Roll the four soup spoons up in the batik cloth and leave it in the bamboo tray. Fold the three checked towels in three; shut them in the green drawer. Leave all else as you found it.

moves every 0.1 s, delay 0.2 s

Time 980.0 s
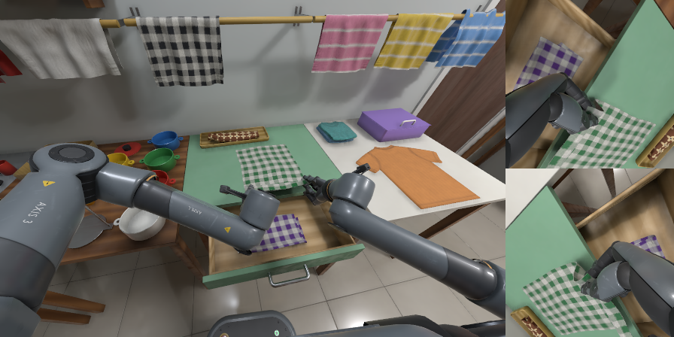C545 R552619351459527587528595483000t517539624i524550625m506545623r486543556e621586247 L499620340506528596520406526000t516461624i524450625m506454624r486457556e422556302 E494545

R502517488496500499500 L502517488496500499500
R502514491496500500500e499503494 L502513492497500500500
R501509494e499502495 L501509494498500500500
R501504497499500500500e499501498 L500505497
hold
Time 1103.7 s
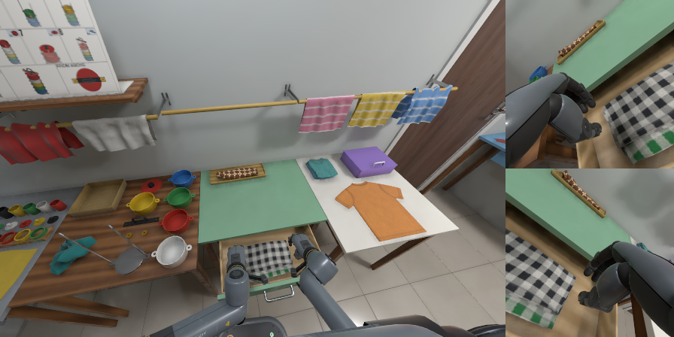C545 R547698320498599510482490598029t516524623i526569624m506569624r487540567e578619213 L487697309498599511518511402029t517476623i526431625m506430624r487460567e423623232 E494545

Re502500501
R500500500
hold
hold
hold
B496500500
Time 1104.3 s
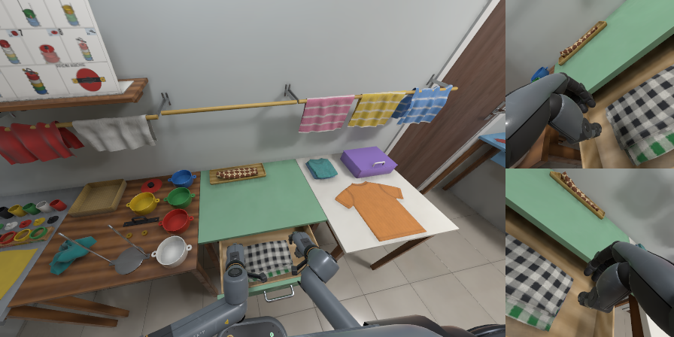C545 R548696321498599510482490598030t516524623i526570624m506570624r487540567e581618214 L486696310498599511519511402029t517476623i526430625m506430624r487460567e422623232 E494545

B483500500
B468500500
B458500499
B455500499
L500499497500500500500 B462500499
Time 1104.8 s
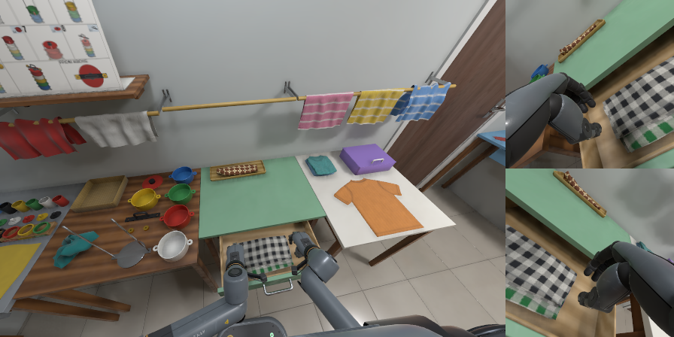C545 R548696320498600509482491598030t516524623i526570624m506570624r487540567e581618214 L486696309498600510519510402029t517476623i526430625m506430624r487460567e422623232 E494545

B477500500
hold
hold
hold
hold
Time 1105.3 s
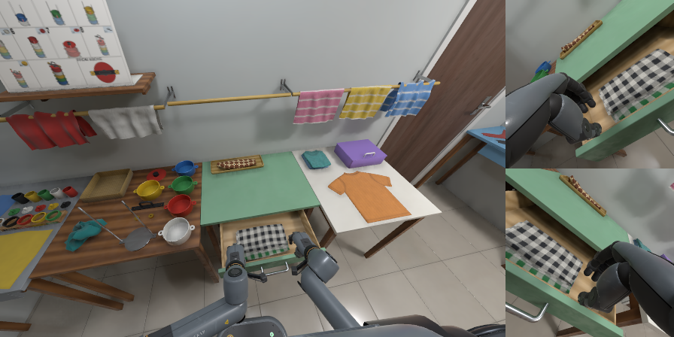C545 R547696321498599510482489598030t516523623i526570624m506570624r487540567e580618215 L486696310498599510519511402030t517476623i526430625m506430624r487460567e422623232 E494545

L501498496
hold
hold
R500501502
hold
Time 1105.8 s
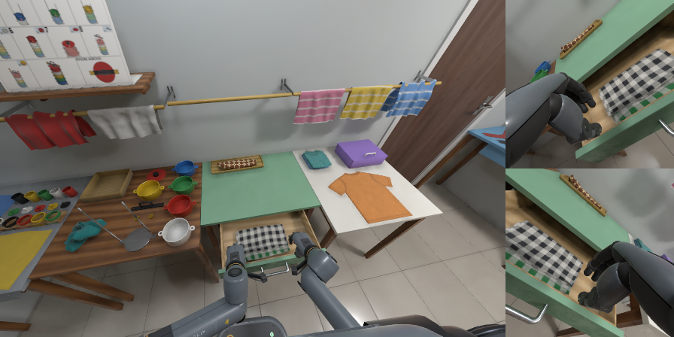C545 R547696322498599510482490598030t516523623i526570624m506570624r487540567e580618215 L486696310498599510519510402030t517476623i526430625m506430624r487460567e422623233 E494545

hold
R502494495501500500500t500501500
R503489491503500500500t501506499i500498499m500497499r500501499
R505484487504500501500t500504500i500496500m500496500r500501500
R507481483505500501500t501505499i500498500m500498499r500500499
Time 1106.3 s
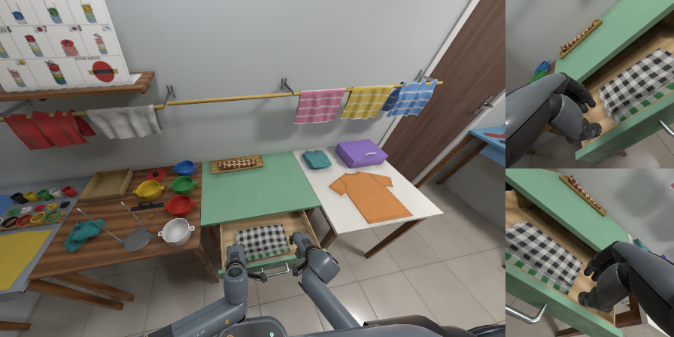C545 R548694320498599511482489598029t517524623i526570624m506570624r487540567e581617213 L486696310498599510519510402030t517476623i526430625m506430624r487460567e422623232 E494545

R508480480505500501500t500499501i500501501m500500501r500500501
R508481478506500500500t500502501i500496501m500496501
R509482477507500500500i500496500m500496501
R510484476508500501500t500504500i499494500m500495500
R509487477508500501500t500505500i499494500m500494500
